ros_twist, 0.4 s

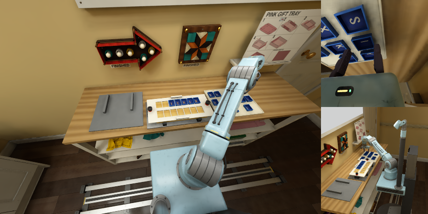R 548 -488 48, 0 0 -100, 100 -1 0, 57. Base. Camera 13 175 614, 59 -8 -80, -13 -99 0

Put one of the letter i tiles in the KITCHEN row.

twist: {linear: {x: 0.000, y: 0.000, z: -0.044}, angular: {x: 0.00, y: 0.00, z: 0.02}}
gripper: {position: 0.057}
cmd_vel: {linear: {x: 0.000, y: 0.000}, angular: {z: 0.000}}
